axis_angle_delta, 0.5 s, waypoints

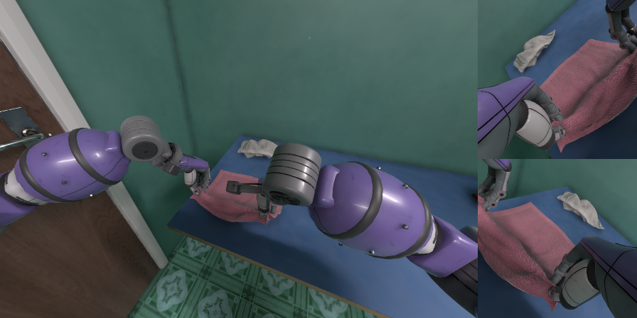R 466 25 849, -10 2 -99, 99 14 -10, 4, tips 16 41 123, 20 60 125, 4 61 124, -13 57 122. L 492 219 850, -10 2 -99, -92 37 10, 0, tips 16 -44 122, 21 -60 125, 4 -59 124, -12 -56 122. Base. Head 14 36. Camera 203 22 1201, 79 20 -58, 25 -97 0

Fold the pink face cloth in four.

right position: 1.2 -0.2 7.2; rotation: 0.15 0.99 -0.01 4.7; gripper: 0.0; thumb: 0.0 1.1 -0.5; index: 0.0 -1.0 -0.3; middle: 0.0 -0.3 -0.2; ring: 0.0 0.0 0.0
left position: 1.2 -0.1 7.0; rotation: 0.13 0.99 0.02 4.9; gripper: 0.0; thumb: 0.1 -0.8 -0.3; index: 0.0 0.9 -0.3; middle: 0.0 0.1 0.0; ring: 0.0 0.0 0.0
base: 0.0 0.0 0.0
head: 0.2 -0.1
